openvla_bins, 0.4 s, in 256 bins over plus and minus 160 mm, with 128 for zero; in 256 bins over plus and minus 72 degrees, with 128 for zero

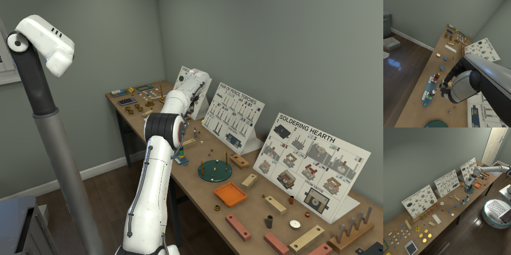R -55 -19 1322, -4 89 45, -36 -43 83, 8, tips 21 45 176, 22 86 178, 10 63 89, -14 60 80, -31 59 73. Base. Camera 827, -7 -88 -48

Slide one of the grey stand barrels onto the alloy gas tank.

120 141 134 128 129 129 0 128 128 128 128 128 128 128 128 128 127 129 128 128 128 128 128 128 128
